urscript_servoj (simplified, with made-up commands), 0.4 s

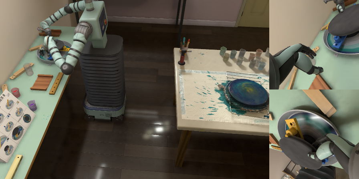R joints 69 34 -83 50 -67 96 -142, 472 -70 88, -57 82 2, -4 0 -100, 9, tips 13 26 104, 18 47 104, 4 48 104. L joints 16 57 -12 137 75 -97 61, 394 243 162, 2 0 -100, -95 32 -1, 43, tips 12 -12 105, 17 -67 105, 3 -67 105. Torso joints 282. Base. Camera -501 1793 1376, 6 -70 -71, -100 -9 0
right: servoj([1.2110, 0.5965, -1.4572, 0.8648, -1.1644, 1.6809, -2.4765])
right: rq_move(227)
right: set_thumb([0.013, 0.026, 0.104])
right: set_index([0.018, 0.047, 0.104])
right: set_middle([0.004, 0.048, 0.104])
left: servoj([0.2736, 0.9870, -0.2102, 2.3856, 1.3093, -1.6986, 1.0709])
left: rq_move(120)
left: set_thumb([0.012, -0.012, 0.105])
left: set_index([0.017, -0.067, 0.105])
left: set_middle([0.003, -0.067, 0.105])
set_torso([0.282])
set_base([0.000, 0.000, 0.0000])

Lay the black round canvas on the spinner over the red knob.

right: servoj([1.2102, 0.5944, -1.4570, 0.8606, -1.1638, 1.6837, -2.4804])
right: rq_move(211)
right: set_thumb([0.013, 0.024, 0.104])
right: set_index([0.018, 0.050, 0.104])
right: set_middle([0.004, 0.051, 0.105])
left: servoj([0.1469, 1.0052, -0.0938, 2.3898, 1.1888, -1.6739, 1.2108])
left: rq_move(3)
left: set_thumb([0.012, 0.007, 0.105])
left: set_index([0.017, -0.085, 0.105])
left: set_middle([0.003, -0.086, 0.105])
set_base([0.000, 0.000, 0.0001])
